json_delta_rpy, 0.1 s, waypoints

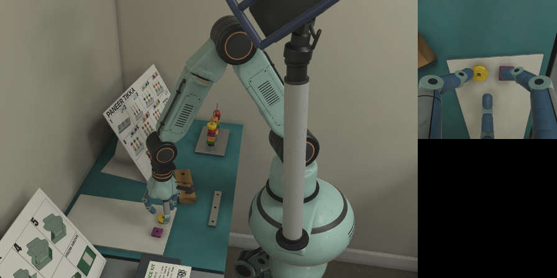R 293 221 67, 0 -1 -100, 33 94 0, 48, tips 0 -32 146, 28 16 147, -28 16 147. Base. Camera -152 996 978, 30 -76 -58, -92 -39 4

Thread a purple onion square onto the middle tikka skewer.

{"arm": {"position": {"x": 2.1, "y": 31.9, "z": -6.4}, "rotation": {"roll": 0.5, "pitch": -0.1, "yaw": -0.5}, "thumb": {"thumb_x": 0.0, "thumb_y": -0.1, "thumb_z": 0.0}, "index": {"index_x": -0.4, "index_y": 0.5, "index_z": -0.1}, "middle": {"middle_x": 0.9, "middle_y": -0.4, "middle_z": -0.1}}, "base": {"forward": -0.5, "left": -0.3, "turn_left": 0.0}}
